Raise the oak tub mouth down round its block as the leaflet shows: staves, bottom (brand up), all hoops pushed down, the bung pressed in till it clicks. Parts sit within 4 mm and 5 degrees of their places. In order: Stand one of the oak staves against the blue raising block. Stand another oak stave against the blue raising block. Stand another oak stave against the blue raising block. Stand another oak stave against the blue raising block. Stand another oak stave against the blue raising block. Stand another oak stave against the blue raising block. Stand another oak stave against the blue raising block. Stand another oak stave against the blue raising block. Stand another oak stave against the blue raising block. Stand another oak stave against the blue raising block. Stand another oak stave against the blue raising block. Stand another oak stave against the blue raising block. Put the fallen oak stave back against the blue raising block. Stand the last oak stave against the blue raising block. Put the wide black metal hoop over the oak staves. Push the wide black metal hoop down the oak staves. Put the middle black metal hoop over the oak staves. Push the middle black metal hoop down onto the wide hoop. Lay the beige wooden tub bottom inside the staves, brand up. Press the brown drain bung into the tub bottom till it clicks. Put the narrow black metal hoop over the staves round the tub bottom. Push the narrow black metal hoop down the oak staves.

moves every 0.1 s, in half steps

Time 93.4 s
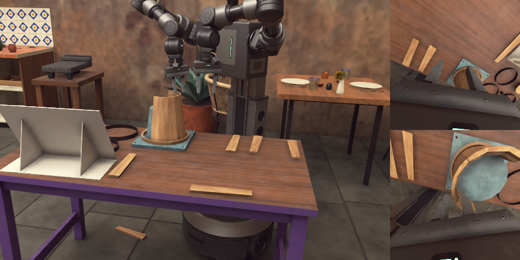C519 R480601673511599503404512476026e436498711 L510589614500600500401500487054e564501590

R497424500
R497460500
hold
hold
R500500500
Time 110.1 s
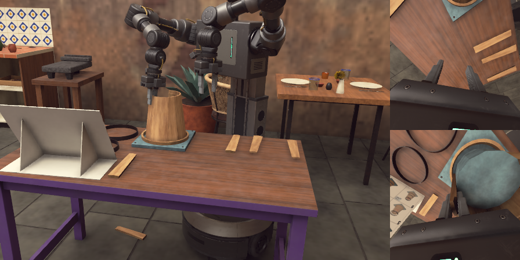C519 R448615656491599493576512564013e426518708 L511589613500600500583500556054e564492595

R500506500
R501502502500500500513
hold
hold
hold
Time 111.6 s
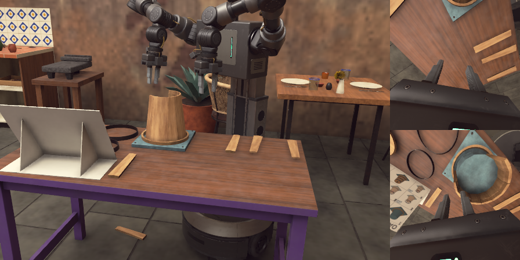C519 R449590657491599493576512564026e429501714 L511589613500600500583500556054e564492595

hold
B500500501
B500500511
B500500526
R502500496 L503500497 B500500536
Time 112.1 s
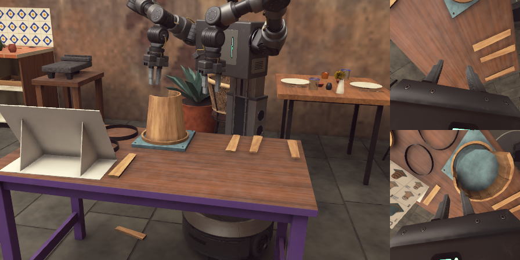C519 R453590653492599492573512568026e430501710 L516589612500600500580500560054e569492596

B500500533
B500500519
R498500504 L498500504 B494500510
R493500507 B481500515
B466499528
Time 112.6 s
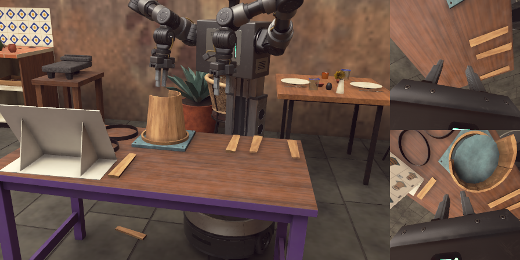C519 R461591648493599492568511573026e435501703 L528590612501600500575499566054e582492600

R512492507 L512494507 B454498540
B447498546
R514494504 B442498548
B443498547
B450498543
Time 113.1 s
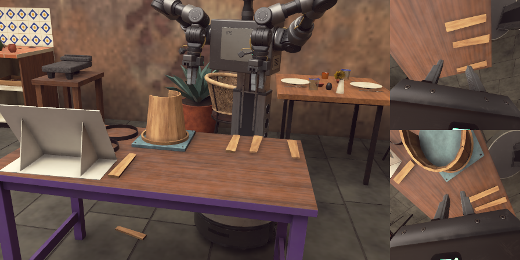C519 R497590658493599490554512584026e458501705 L569589634500600500562500578054e621492629

B461499534
B474499521
B488500509
R494504496 L494504494
hold
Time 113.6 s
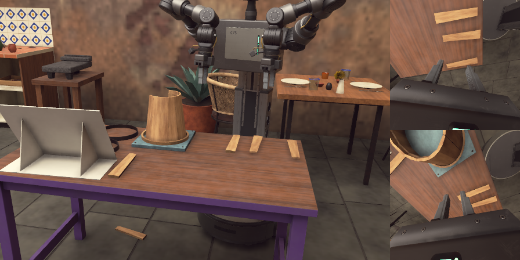C519 R506590662494599490549512586026e468501708 L580589642500600500558500581054e636492643

R493502498
hold
hold
L503498501
hold
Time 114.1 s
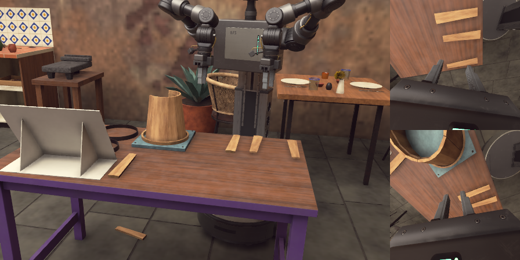C519 R506590662494599490549512586026e467501708 L579589642500600500558500581054e636492643

hold
hold
hold
R503498501497496499510 L499506503500494500500
R503496503493490498500 L491516505500484500500
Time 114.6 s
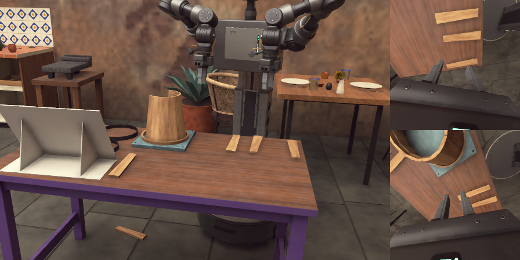C519 R506590662495599489547512587027e467501709 L579590642500600500556500583054e635493643

R504492505485476495500 L476540511500464500500
R505486509476464492500 L463564515500442500500
R507482513468454492500 L454582520500424500500
R509480514462448494500 L449592524500414500500e425564474
R511478513459446498500 L449596524500410500500e422570477
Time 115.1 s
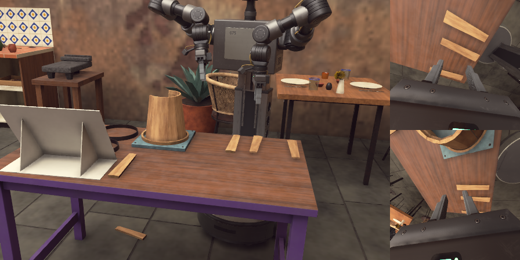C519 R508586665509593464514535593036e454502718 L568609647500600500498500600054e621505637

R513478512458446500500 L449596522498410501500e423578481
R514476514455448503500 L449598522498410501500e425582486
R512478515453452506500 L447598525499410503500
R508480512460462506500 L447596525499410503500
R508484510470472504500 L449594522500412500500
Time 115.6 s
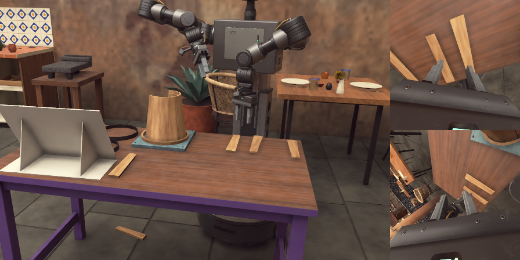C519 R511580668526574438476567570036e439509731 L554635653500600500425500566054e602527634

R506490504480484505500 L454588520500418500500
R504496501 L462576518498430501500
R504498499498498501500 L475550513499452503500
L486526507499474503500
L494508502501490502500
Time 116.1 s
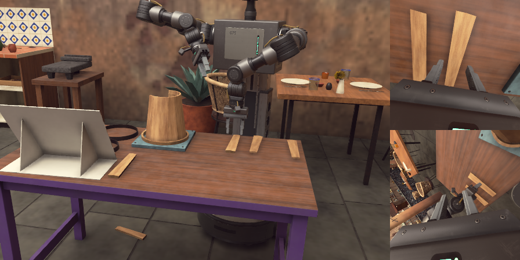C519 R512579668528571435471571565036e436512733 L547649657500600500403500526054e592544636

R499500503 L498502501500496500500
hold
hold
L500504500
L500512500
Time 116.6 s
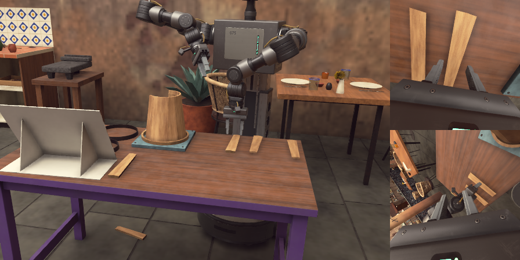C519 R512579668528571435472571565036e436512733 L547650657500600500403500525054e592545636

L500528500500502500500e493516505
L501542502e491526505
L500550500
L501550502
L500532500
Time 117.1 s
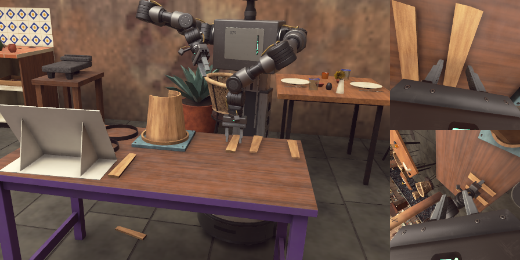C519 R511579668528571435472571565036e436512733 L547661657500600500403500526054e590552637

L503520501
hold
L500502500500500500460
L500500500500500500460
L500500500500500500460
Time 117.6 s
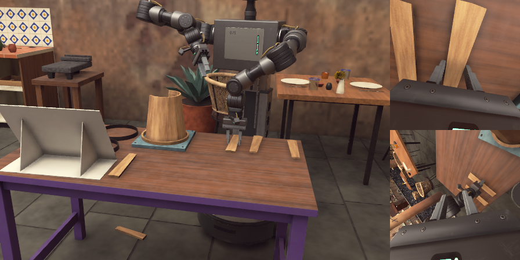C519 R512579668528571435472571565036e436512733 L547663657500600500403500526040e590554637

L500500500500500500460
L500500500500500500490
L500500500500500500490
L500496500500500500490
L500480500
L498456501
L492428496508494504500
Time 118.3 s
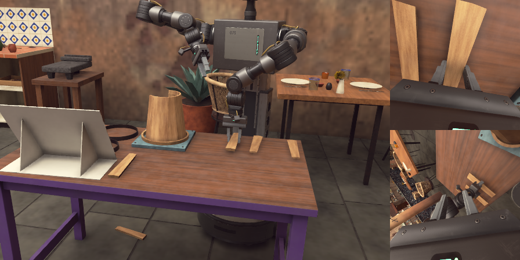C519 R512579668528571435472571565036e436512733 L546658657500600500403500526039e591551637

L484410491515486507500
L468406482529474509500e542446481
L457412475540466511500e545462484
L449412469548460511500
R502502499 L446412468551460507500
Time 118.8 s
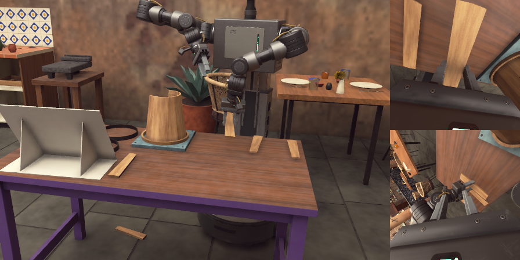C519 R512579668528571435471571565036e436512733 L538635652489596526401489500039e601540633

R502508495 L447412470553462505500
R504512488 L449410469552464503500
R509524478499500498500e509522482 L452416472551468499500
R515532469 L457426475545472497500
R512528474 L471448483531482498500
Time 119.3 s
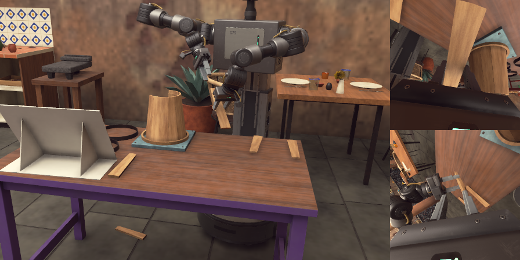C519 R514584664528571435472571565036e437517729 L525613644475576560406497465039e597540634

R507516485 L484470491517490500500
R503508497 L494490500
R502502499
hold
hold
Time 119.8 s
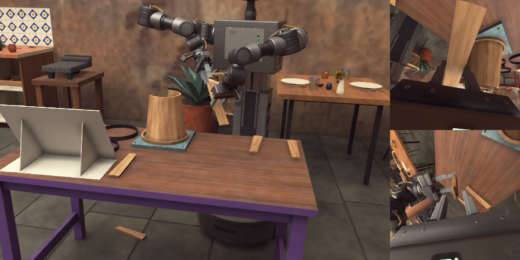C519 R515587662528571435472571565036e438519726 L523609643472571565408499461039e595539635

R501502497
R504508492
R510520481
R515532471
R515538465
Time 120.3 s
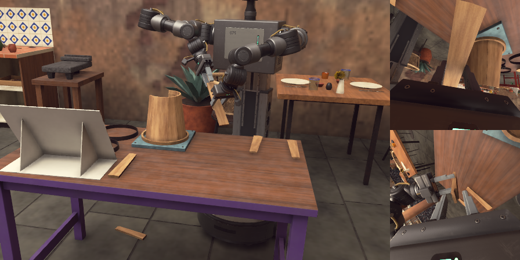C519 R516590658529571435472571565036e440523723 L523609643472571565408499461039e595539635

R513536466
R510524475
R507512489498500501500
R501504497
R500502500500500500464
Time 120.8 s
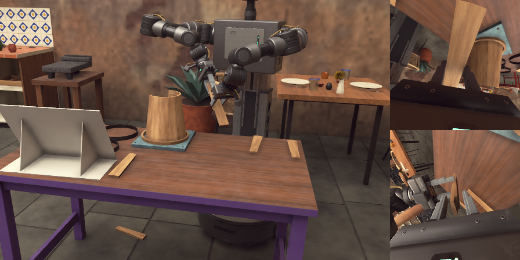C519 R519596653528570435472571564036e442529719 L523609643472571565408499461039e595539635

R500500500
hold
hold
hold
hold
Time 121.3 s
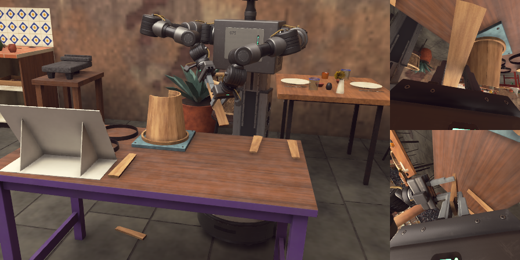C519 R519596653528571435472571565013e442529719 L523609643472571565408499461039e595539635

L500498500500500500515
hold
hold
hold
L502498499
L508486487
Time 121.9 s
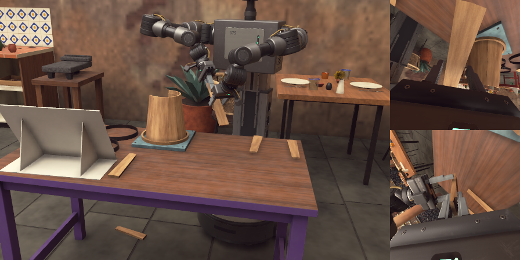C519 R519596653528571435472571565013e442529718 L523609643472571565408499461054e595539635

L515472476
R500498500 L527468474494504500500
R496496495502502499500 L540478482485510501500
R479490478507510495500 L558504503473516501500
R459482457514518491500e501474504 L573530521463522503500e592480478
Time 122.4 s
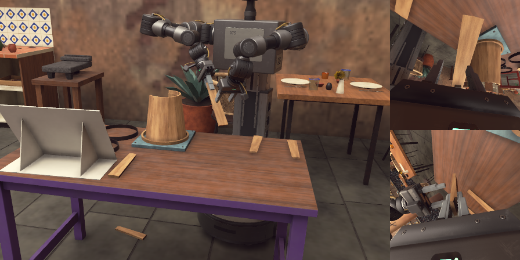C519 R518596652528571436473570566013e442528719 L529603638474575560406496465054e602532633

R434470434524530485500 L583548530458528502500
R413460423532540482500 L585560531458530500500
R401456429536548481500 L584574534457532498500
R396456439534552484500 L584586534458534496500
R398454458533554486500 L586596533459534493500
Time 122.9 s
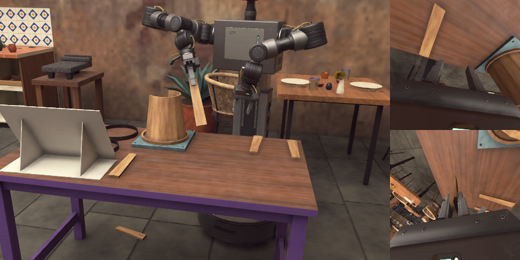C519 R497587635520583448508551586013e446519718 L551619646486593533401487494054e620532630

R401452471532554489500 L586606533461534491500
R404454492531554491500 L578606530464532489500e485546499
R401454508530556494500e536458487 L571600526469528490500e477550500
R401454526528558494500e532450495 L546570517478520493500
R402454541527560497500e531440504 L525540510488510496500
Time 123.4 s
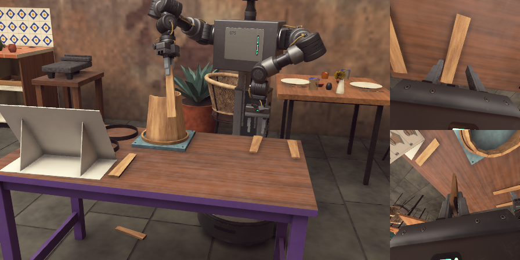C519 R468574632507595470559521578013e455508714 L572647654500600503403499526054e618543629

R406456559526560501500e529436515 L510516505495504498500
R405460574525560504500e520440521
R407486592523560505500e494460532
R411518602520556508500e474476539 L500500500
R426558592517546507500e456506539
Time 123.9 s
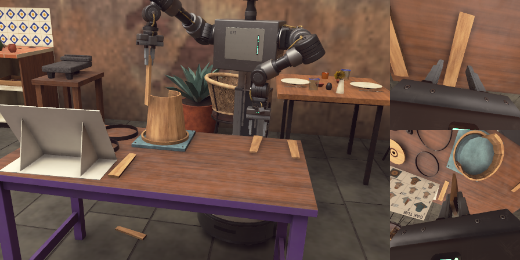C519 R444569652493599490592510539013e455496721 L574649654501600500404500528054e617544629

R448588569512532504500e450534526
R474612539508518504500e455554510
R492620513e463568496
R501612502
R503598501
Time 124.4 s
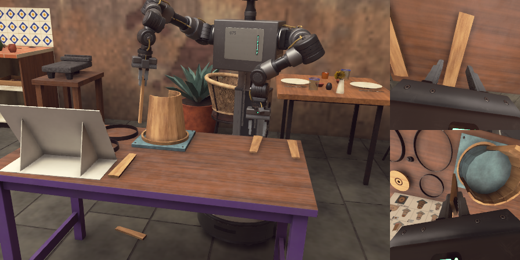C519 R437596662490599498596510525013e445510723 L574649654501600501404500528054e617544629

R500566500
R501536502
R502512499
hold
hold
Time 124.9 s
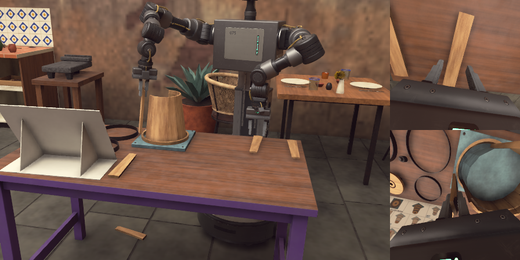C519 R437606662490599497596511525013e443516722 L574649654501600500404500528054e617544629

hold
R503500503 L500504500
R508504504 L500512500
R519512506 L501532502498500501500
R528518507498500501500 L501548502
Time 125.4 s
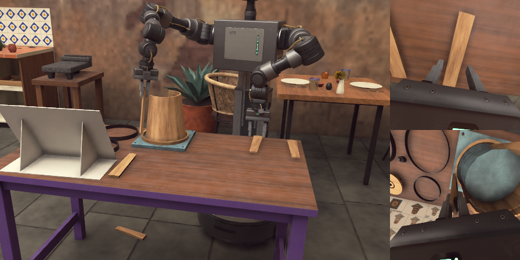C519 R439607663490599497596511525013e443516722 L573652654500600500404500528054e616547630

R526520508499500503500 L501554502
R522518507 L498548501
R515520505 L498532501
R507524502 L500516500
R501520502
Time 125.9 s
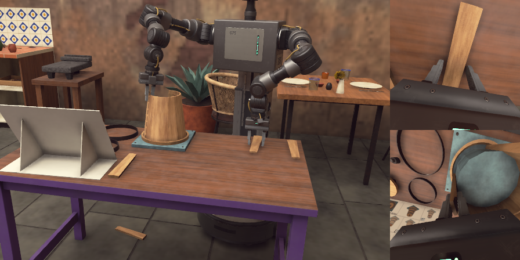C519 R444613664489599497596512525013e442519721 L573663655500600500404500528054e615556630

R501514502
R500506500
R500502500500500500513 L500500500498500501460
L500500500500500500460
L501500502500500500460
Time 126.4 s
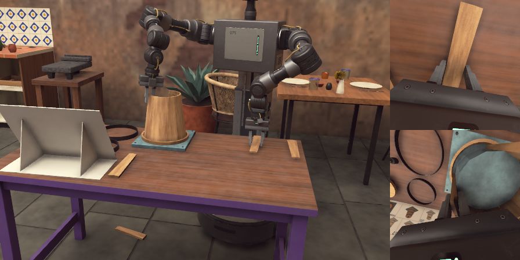C519 R444615664489599497596512525023e442521721 L573663655500600499404500528040e615556631

R500500500 L500500500500500500490
R500494500 L500496500500500500490
R503466501 L500482500500500500490
R504432501 L498462501
R509390501e515426518 L494440502499504504500e505450496
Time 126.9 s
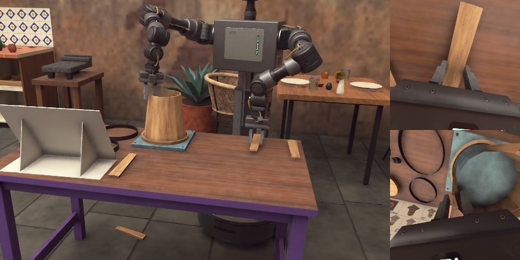C519 R444608664489599497596512525026e442517722 L573659654500600499404500528039e616553630

R518368502501500497500 L486428503499510509500
R541388496502500489500 L465424502493526517500
R566434489507500476500e529462492 L443428501488540527500
R593476480510500462500e533486473 L423428499484550533500
R615496472513500453510e529512462 L416426498478554535500
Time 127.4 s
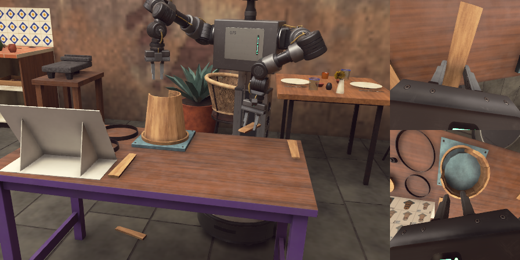C519 R458585662505600500597495525026e449503722 L562640655480598494416486553039e619540629

R629506469514500449500e524536453 L417424500475554537500
R634506470513502447500e521548452 L415422500471554538500
R636504471514502444500e522556454 L416420502466552535500
R632502470514500444500 L418420501463550534500
R622500472512500449500 L422426502463544532500
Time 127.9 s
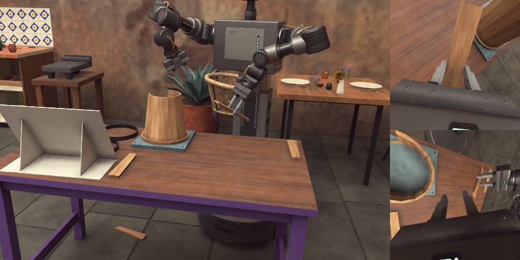C519 R492586654550586512583449521036e456514710 L540619655446583486457487589039e622535629

R606500475510502456500 L434436500465536527500
R572500483508502469500 L456456501473524520500
R539500490504500482500 L475476502485514512500
R516500497 L490490501
hold
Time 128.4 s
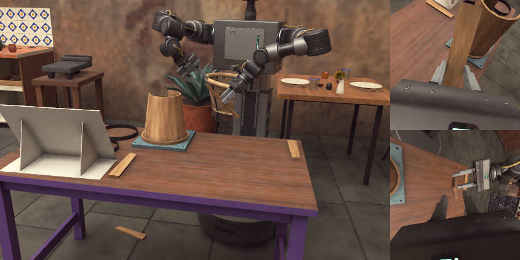C519 R509586650568571517569429517036e460524705 L529609655431571483477500597039e624537629

hold
hold
R504504501
R511510502
R521522505
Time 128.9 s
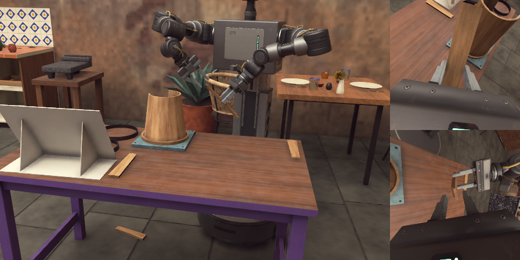C519 R509587650568571517569429517036e459525705 L529609655431571483477500597039e624537629

R530532506499500498500
R537540508
R537538508
R527526505
R516514503
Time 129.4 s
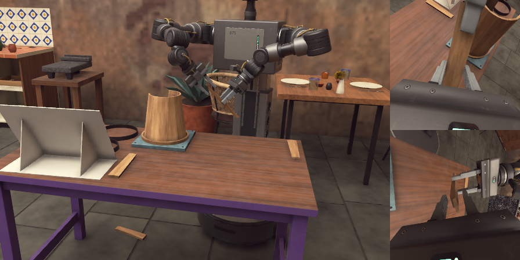C519 R518596652569570517568429517036e458533704 L529609655431571483476500597039e624537629

R505506502
R501502502500500500464
hold
hold
hold
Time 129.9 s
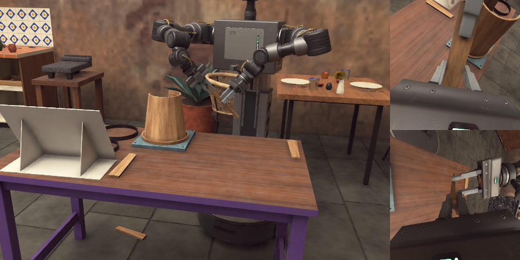C519 R518597652569570517568429517013e458534704 L529609655431571483476500597039e624537629

hold
hold
L501500502500500500515
hold
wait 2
L502498499
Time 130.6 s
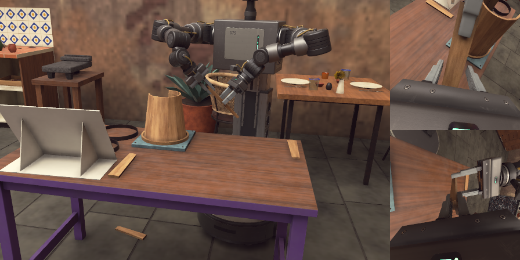C519 R519597652569570517568429517013e458534704 L529609655431571483477500597054e624537629

L514486504
L528474507
L547474507503496497500e531458504
R500498506498498501500 L564484501511490494500e542460504
R495496523492492503500 L578514494519482489500e553476505
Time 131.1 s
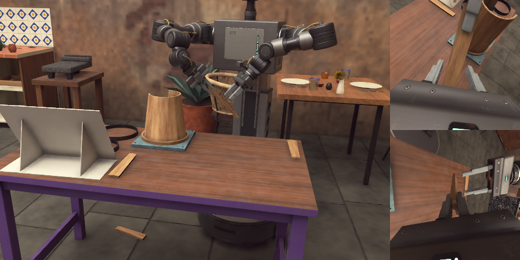C519 R518597653569571517568429518013e457534704 L538604656433572483473498596054e631530629

R487492543486484507500 L590544483528474482500e561500504
R473488573476472515500 L599560480532468478500e557506505
R459482595467460520500e438444564 L603564479532464476500
R446480604464450523500 L605564480529462475500
R433478600466444525500 L607564479527460475500
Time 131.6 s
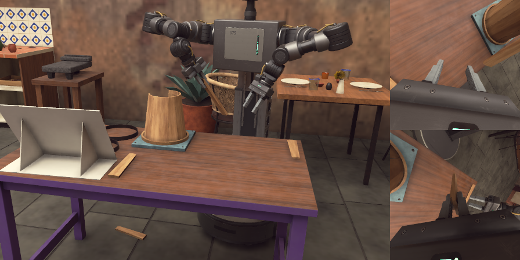C519 R510594672553584515567448552013e444524717 L564619651452587488445481581054e647532631

R423478589469442526500 L606564477525460474500
R414478575473440525500 L608564477525460474500
R403478562477440525500 L605562478520458474500
R393478553480438526500e495424557 L606564477518456472500e540530511
R385478541482438528500e506420553 L605562478516458473500e536532511
